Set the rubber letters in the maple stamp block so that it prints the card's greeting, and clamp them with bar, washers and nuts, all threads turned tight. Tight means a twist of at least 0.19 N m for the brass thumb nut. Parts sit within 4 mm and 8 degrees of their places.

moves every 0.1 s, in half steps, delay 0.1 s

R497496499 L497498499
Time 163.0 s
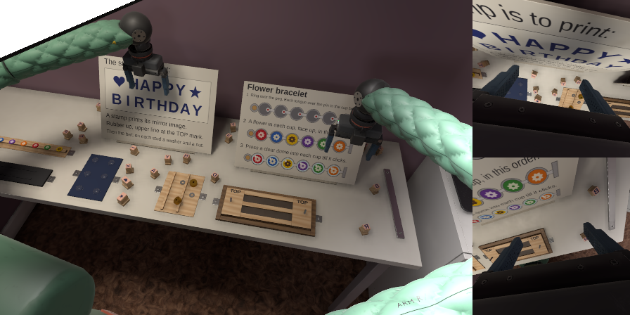C551 R590689407500600500597500476110e610596286 L436682467500600500597500476110e323641410

E510500
E535500
E565500
E587500
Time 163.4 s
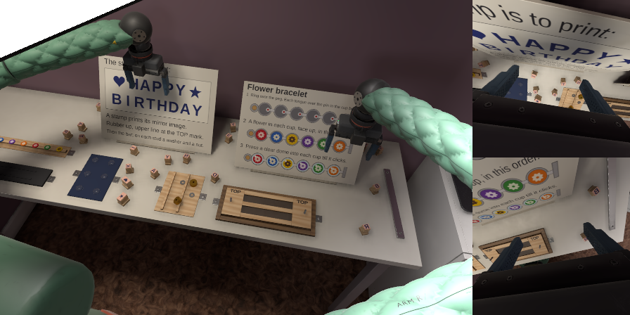C551 R590689407500600500597500476110e610596286 L436682467500600500597500476110e323641411

E589500
E570500
hold
hold
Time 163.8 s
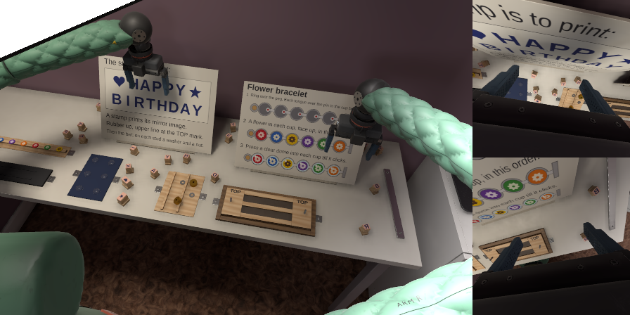C551 R590689407500600500597500476110e610596286 L436682467500600500597500476110e323641411

hold
hold
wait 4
R498496496
R501494494
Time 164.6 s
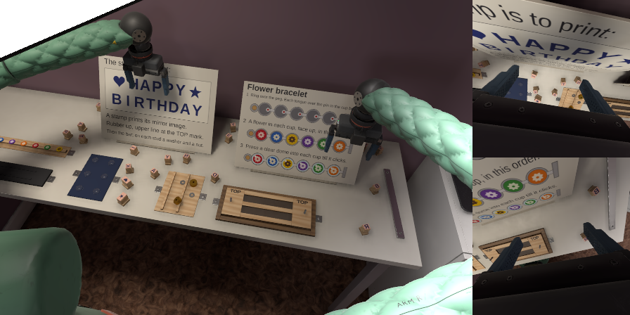C551 R590689407500600500597500476110e610596286 L436682467500600500597500476110e323641411

R505494494500502500500
R507492493500504498500
R507492489
R509490487500504500500
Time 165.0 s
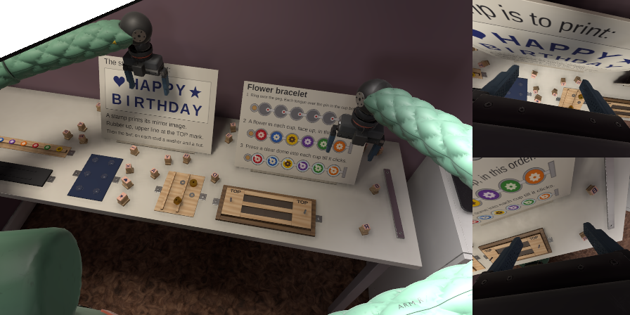C551 R592688406500600500597500474110e611596284 L436682467500600500597500476110e323641411

R513490487502504500500
R516488486502506498500e498496504
R516488482500506498500e496492504
R518486482500506498500e498496502
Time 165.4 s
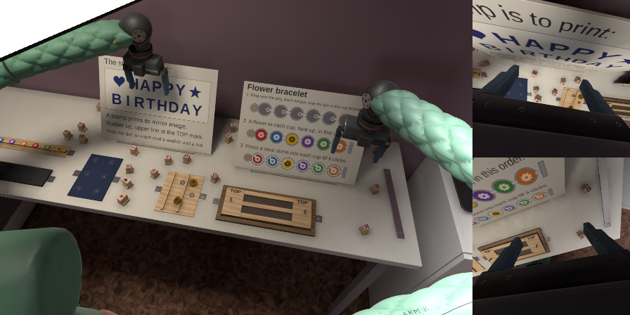C551 R595687403501600501596499471110e611595280 L436682467500600500597500476110e323641411

R520486480500508498500e501500494
R523486476500508500500e501500494
R525486475502508500500e501498492 L498496498
R527486473502510498500
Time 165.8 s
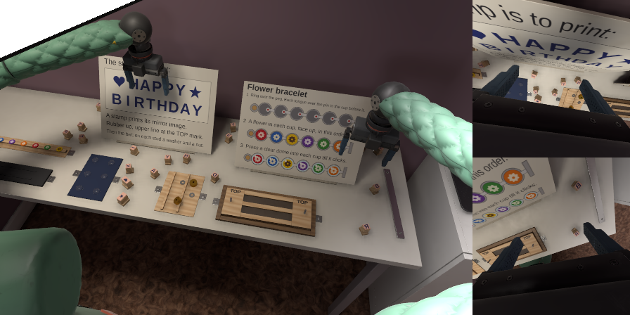C551 R600684399501600501594499465110e612595274 L436682467500600500597500476110e323641411

R527484473500510498500
R527486471500510500500e501502488
R528486469502512500500e500500486
R528486467500512498500e502502484
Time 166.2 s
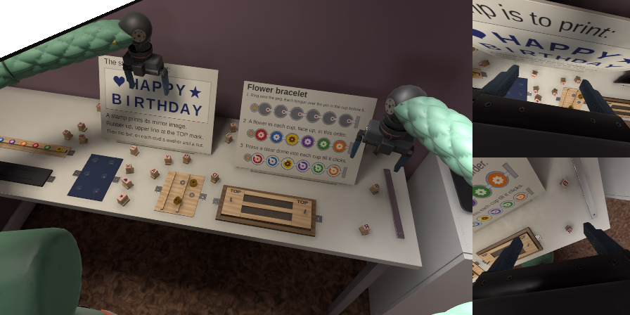C551 R607682392501600502590500457110e613596267 L436682467500600500597500476110e323641411

R528486465500512498500e504502484
R530488463502512500500e504504480
R530490463502512502500e504506478
R526492463500512500500e504508482
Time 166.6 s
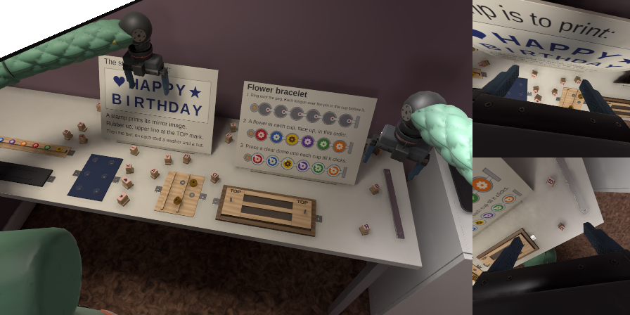C551 R613680385502600503587500450110e615598258 L436682467500600500597500476110e323641411

R526494463500514500500e504508480
R526496461502514502500e505512476
R525496458502514502500e505512476
R523498458502514502500e505514476
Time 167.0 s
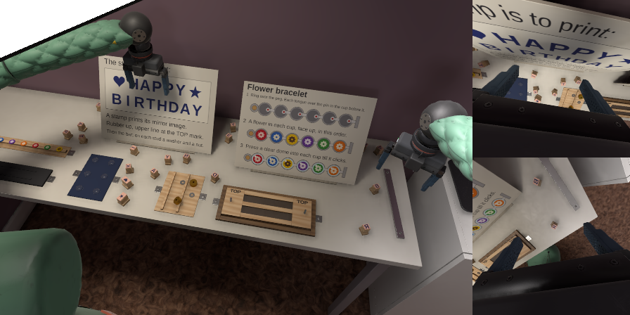C551 R620680377500600504580502440110e616601248 L436682467500600500597500476110e323641411

R521498460500514502500
R521502460500512502500
R518504462502514504500
R516506464502514504500
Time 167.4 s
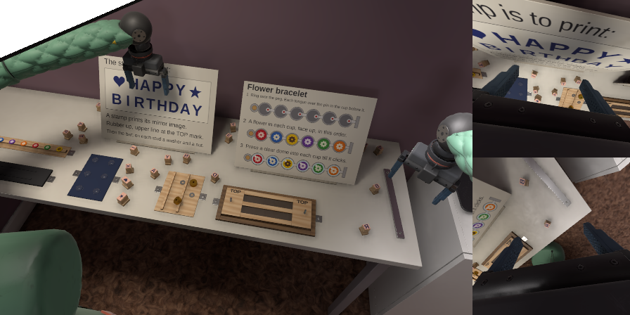C551 R625681369499600505575504434110e617607240 L436682467500600500597500476110e323641411

R514508463502514504500
R510510465502512504500
R508512467499512506500e510532485
R506514468499512506500e511538487
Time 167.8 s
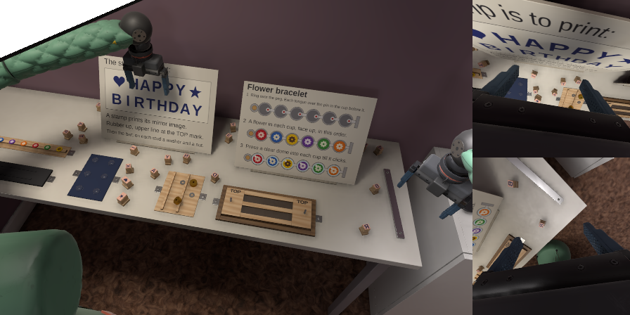C551 R628684361495600507567508426110e618613232 L436682467500600500597500476110e323641411

R503516472501512506500e511540487
R501518476501510506500e511542489
R498518478499510506500e513548491
R496518479499510506500e513550493
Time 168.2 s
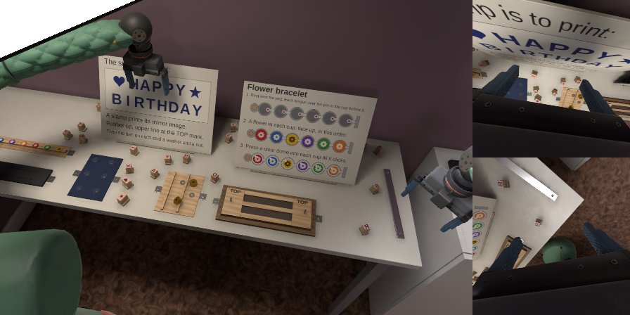C551 R629689356490599508559512421110e620621226 L436682467500600500597500476110e323641411

R496516483499510506500e513550493
R496516485500510504500e514558498
R497516488500508504500e514560498
R499514490500508504500e514560502
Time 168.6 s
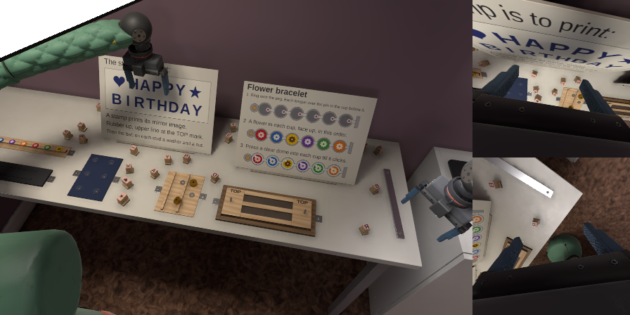C551 R629693354488599509554514417110e621628223 L436682467500600500597500476110e323642411

R499512492500508504500e514560504
R501512492498508502500e513558506
R501510494498508502500e513560508
R500508496498508502500e513558511
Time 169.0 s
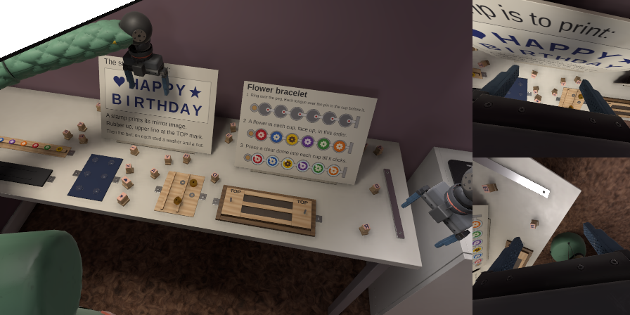C551 R629696352486599509548515413110e622636221 L436682467500600500597500476110e323641411

R502508498498506500500e512554515
R502508500498506500500e512552517
R500506500498508500500e510552515
R500504502498506500500e510546519
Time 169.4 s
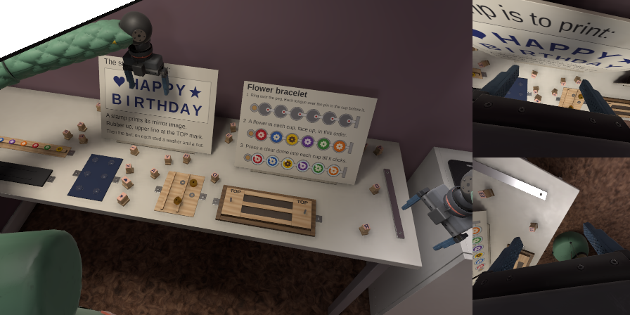C551 R630699352485599508543514411110e623643222 L436682467500600500597500476110e323642411

R497504506498506500500e511546525
R497504508498506500500e511546525
R495504509498506500500e511542529
R495502509e509534527
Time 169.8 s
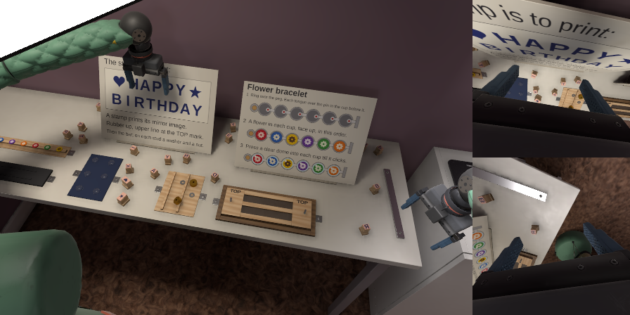C551 R630700354485599507539512409110e625650224 L436682467500600500597500476110e323641411

R493500511498504498500e510532533
R492500513496504498500e508532533
R494498513498504498500e510528533
R492498513498504498500
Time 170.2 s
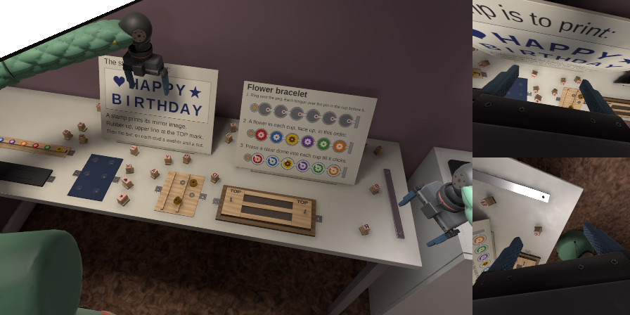C551 R629701357487599506536510407110e626654228 L436682467500600500597500476110e323642411

R492494515498504498500
R492494515496504498500
R492494515496504496500
R492492517498504496500e506518535
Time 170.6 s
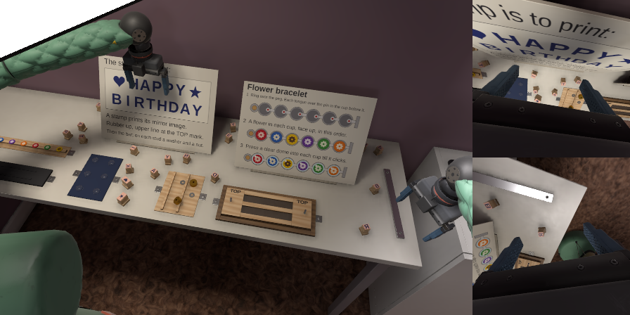C551 R628701361488599504533508406110e627657233 L436682467500600500597500476110e323642411

R492490517498502496500e506512535 Le512500503
R492488517498502496500e506512537 Le512502503
R490486519498504496500e508516539
R490484521498504496500e507512543
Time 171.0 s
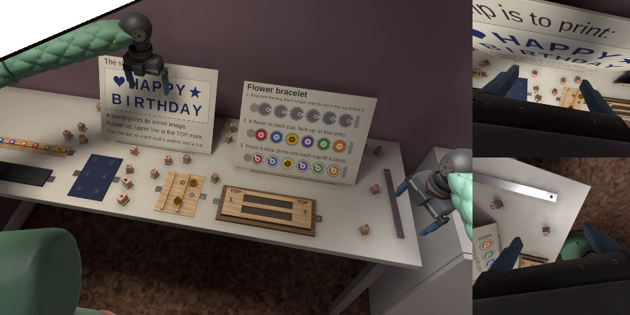C551 R627700364491600503531506405110e628659237 L436682467500600500597500476110e323641410

R487486523498502496500e506506541 Le512502503
R486490521498502496500e504504541
R481486524e505504543
R479486524498502498500e505502543
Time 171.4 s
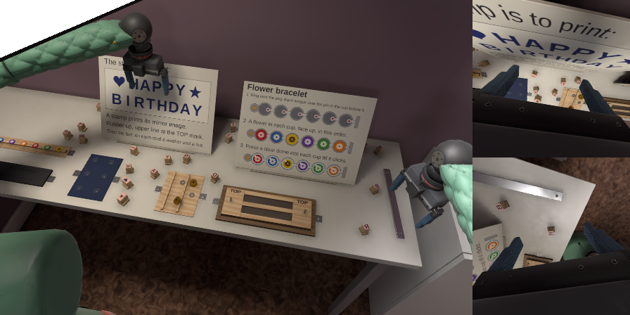C551 R624698370494600502530504405110e628659243 L436682467500600500597500476110e323640410

R479490522498502498500e504500541 Le513514508
R479488524e506498541
R477488524500502498500e503498543
R475490523e502494540 Le511504505
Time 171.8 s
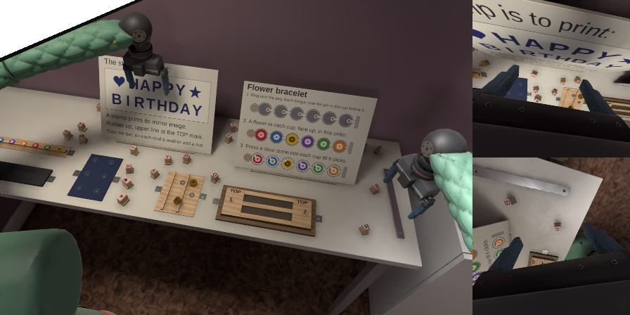C551 R620696376495600501528502404110e629658250 L436682467500600500597500476110e323641411

R473490523500500498500e499494542
R475488521500500498500e499496542
R475488521500500498500e499494542
R476488519500502498500e499492542
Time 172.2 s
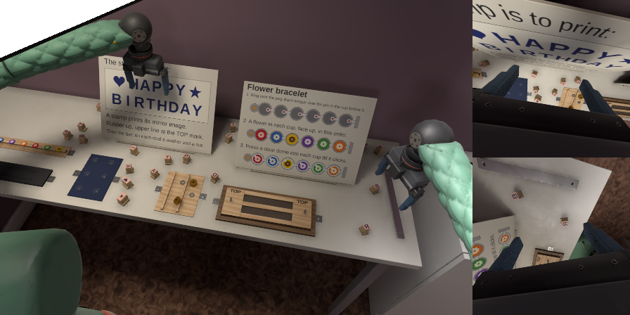C551 R615695381497600501528502404110e629657255 L436682467500600500597500476110e323642411

R476490517e498490536
R478490516500500498500e500492536
R480488516e498492536
R480490514500500498500e498490534
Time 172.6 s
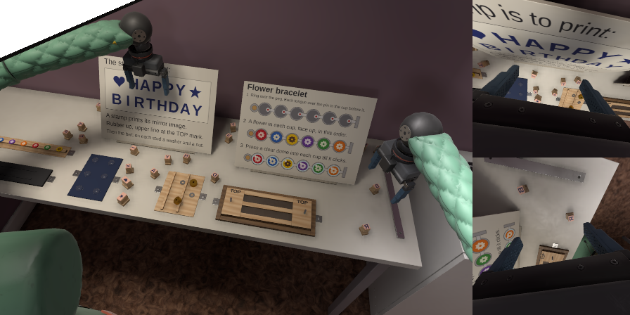C551 R611693385498600501527501404110e629654260 L436682467500600500597500476110e323641411

R483492512e499494530
R485490510e499494528
R487490509500500498500e497490528
R487490507 Le511510505
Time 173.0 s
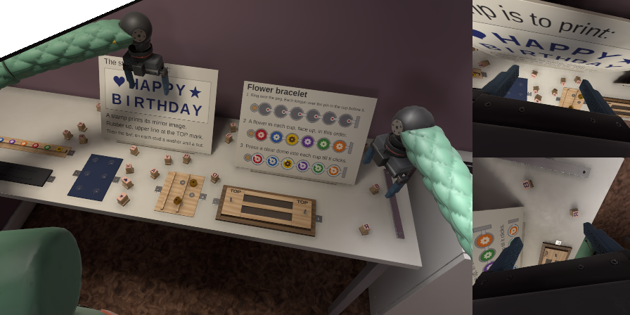C551 R608692388499600500527501404110e629652263 L436682467500600500597500476110e323642411

R487490507
R489490505500502500500
R492496503
hold
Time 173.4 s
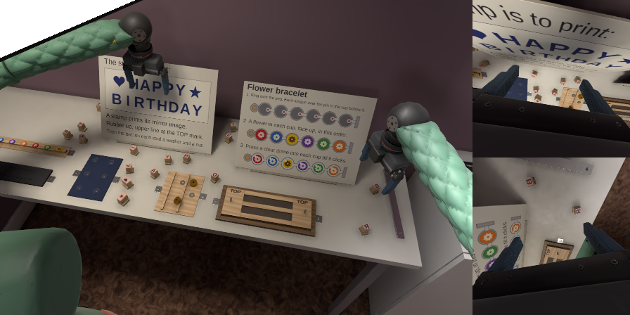C551 R606691389499600500526500404110e629651265 L436682467500600500597500476110e323642411

R496496502
R496496500500500498500
hold
hold
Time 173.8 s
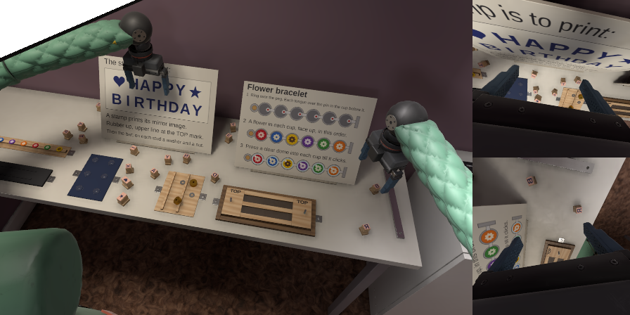C551 R606691390500600500526500404110e629651265 L436682467500600500597500476110e323642411

hold
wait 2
R496492498
hold
R496494498
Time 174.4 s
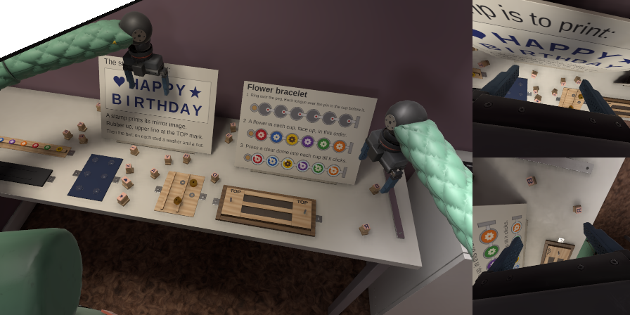C551 R605690390500600500526500404110e629651265 L436682467500600500597500476110e323642411

hold
hold
R504504502500500500460
R513516509500500500460
R526534519500500500460
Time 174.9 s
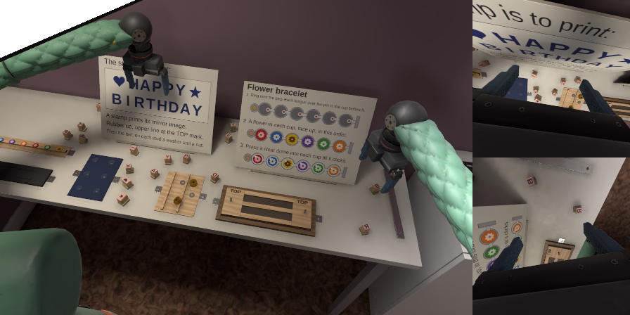C551 R607692391500600500526500404093e629651266 L436682467500600500597500476110e323642411

R537548528500500500460
R548564540500500500464
R555576544
R554570540
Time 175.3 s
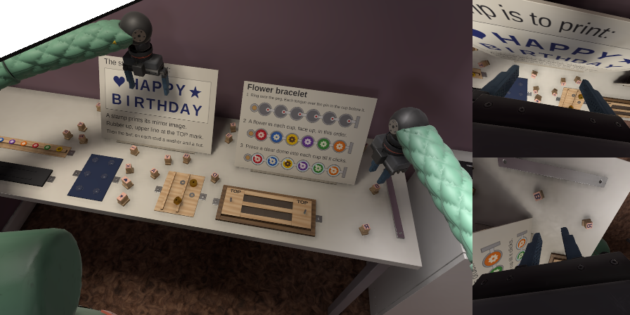C551 R619709400499600500526500404036e628654272 L436682467500600500597500476110e323642411

R545558533
R530536521
R517520512
R506506505
